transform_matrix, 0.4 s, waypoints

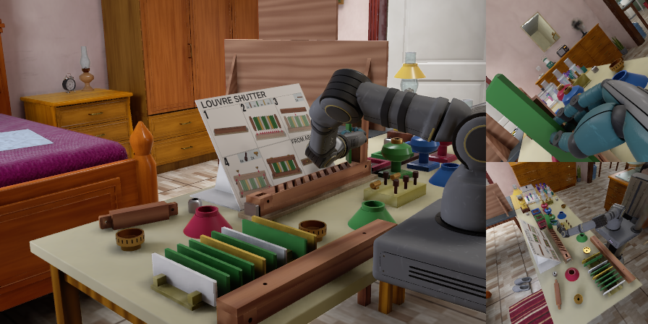R 533 -341 157, 66 -76 0, -76 -65 -3, 2, tips 13 31 104, 21 46 105, 5 47 105. Base. Camera -262 1007 479, 64 -72 -25, -75 -66 -3
matrix: -0.021 -0.755 0.655 0.533 -0.015 -0.655 -0.756 -0.341 1.000 -0.026 0.002 0.157; gripper: 0.002; thumb: 0.013 0.031 0.104; index: 0.021 0.046 0.105; middle: 0.005 0.047 0.105
base: 0.000 0.000 0.000

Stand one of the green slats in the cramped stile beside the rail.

matrix: -0.044 -0.761 0.648 0.535 -0.024 -0.647 -0.762 -0.341 0.999 -0.049 0.010 0.151; gripper: 0.000; thumb: 0.015 0.042 0.100; index: 0.019 0.041 0.103; middle: 0.005 0.042 0.103
